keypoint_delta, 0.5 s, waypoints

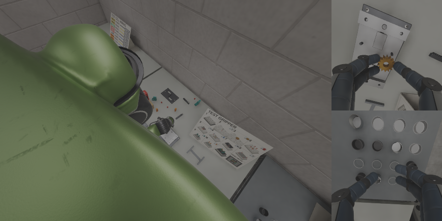R 619 747 -432, 0 100 0, -63 0 -78, 30, tips 0 -24 146, 12 23 146, -12 23 146. L 19 836 253, 0 100 1, 55 -1 84, 23, tips 0 20 145, 12 -20 147, -12 -19 146. Base. Camera 931, 0 90 44, 100 0 0

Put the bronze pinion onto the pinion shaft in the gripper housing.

R500500501503500503497500496t500500500i500501500m500501500 L489521473495500484508500512t500493498i500505499m500505499 B500500500
